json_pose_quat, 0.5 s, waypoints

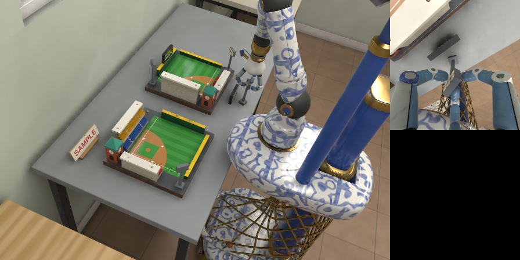R 242 -266 923, 0 0 -100, -91 -42 0, 29, tips 0 -23 133, 19 12 132, -20 11 132. Base. Camera 129 961 1934, 17 -65 -74, -92 -37 12
{"arm": {"position": [0.242, -0.266, 0.923], "rotation": [0.001, 0.842, -0.539, 0.000], "gripper": 0.029, "thumb": [0.000, -0.023, 0.133], "index": [0.019, 0.012, 0.132], "middle": [-0.020, 0.011, 0.132]}, "base": [0.000, 0.000, 0.000]}

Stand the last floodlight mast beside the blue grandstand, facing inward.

{"arm": {"position": [0.242, -0.267, 0.924], "rotation": [0.001, 0.843, -0.539, 0.000], "gripper": 0.019, "thumb": [0.000, -0.017, 0.133], "index": [0.015, 0.009, 0.132], "middle": [-0.016, 0.009, 0.132]}}
